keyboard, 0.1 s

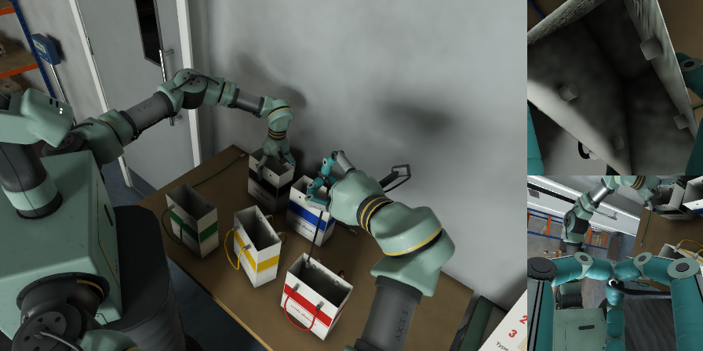R 139 430 470, -32 35 88, 4 93 -35, 6, tips 0 -12 133, 8 4 132, -11 6 132. L 80 800 898, -1 100 0, -73 -1 -69, 110, tips 0 62 147, 54 -31 147, -55 -32 147. Base. Camera 1801, 4 68 73, 100 -6 0

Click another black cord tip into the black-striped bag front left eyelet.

R> z2 L> x6 index -1 1 0 middle 2 1 0
